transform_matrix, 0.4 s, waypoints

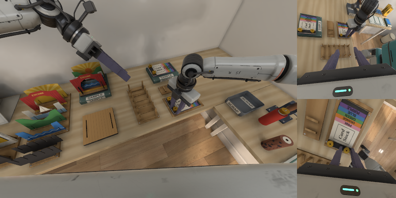R 424 -153 30, 0 0 -100, -83 -55 0, 35. L 469 76 223, -15 -65 -74, -86 -29 42, 60. Base. Head -2 54. Camera 143 -3 504, 59 -2 -81, -4 -100 0
right matrix: 0.550 -0.835 0.001 0.424 -0.835 -0.550 0.002 -0.153 -0.002 -0.002 -1.000 0.030; gripper: 0.035
left matrix: 0.489 -0.860 -0.147 0.469 -0.700 -0.286 -0.655 0.076 0.521 0.423 -0.742 0.223; gripper: 0.060
base: 0.000 0.000 0.000
head: -0.042 0.939

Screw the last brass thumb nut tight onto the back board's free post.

right matrix: 0.996 -0.089 -0.002 0.424 -0.089 -0.996 0.003 -0.153 -0.002 -0.003 -1.000 0.030
left matrix: 0.489 -0.860 -0.147 0.469 -0.700 -0.286 -0.655 0.076 0.521 0.423 -0.741 0.222
